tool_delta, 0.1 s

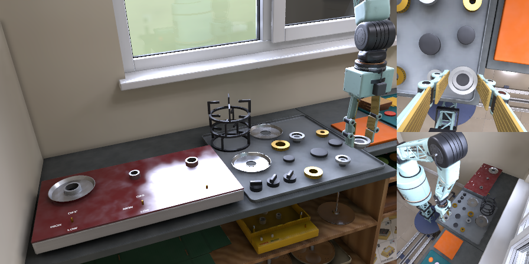R 507 562 1058, 0 100 0, 95 0 30, 66. Base. Camera 1409, -3 43 90, 100 7 0

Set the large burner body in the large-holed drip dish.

R505450480500499500494 B500500500
